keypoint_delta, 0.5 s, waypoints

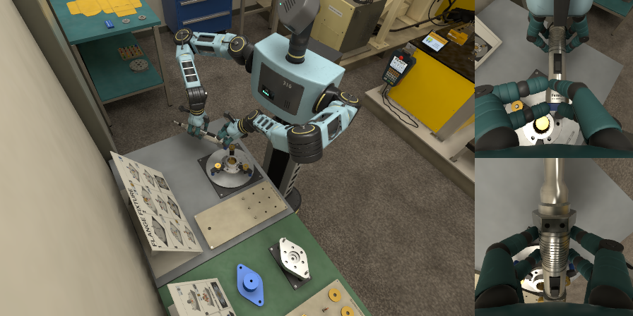R -128 966 844, -1 100 0, 42 0 91, 30, tips 19 -23 130, 19 24 131, -19 24 131, -19 -23 130. L -24 912 788, -63 72 29, 42 0 91, 0, tips 1 0 132, 19 -13 105, -19 -12 105, -19 12 105. Base. Camera 1079, 4 81 59, 100 -5 0

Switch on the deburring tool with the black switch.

R500498500508499513496499486t500523491i500465482m500464482r500534483 L489508513496495502496495502t500500500i500500500m500500500r500500500 B500500500
